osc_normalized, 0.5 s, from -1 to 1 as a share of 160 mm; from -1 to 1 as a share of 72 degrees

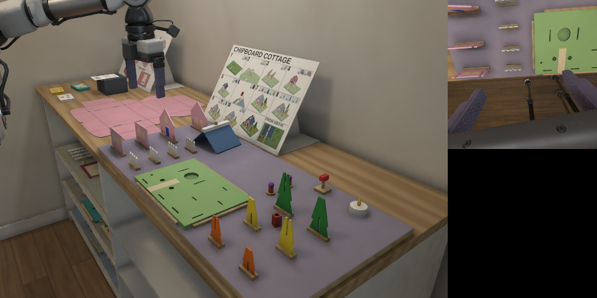R 644 104 240, 0 0 -100, 0 -100 0, 110. Base. Camera 151 -671 481, 64 65 -42, 71 -70 -1

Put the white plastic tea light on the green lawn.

[0.000, 0.000, 0.000, 0.000, 0.000, 0.000, -1.00, 0.016, 0.195, -0.135]
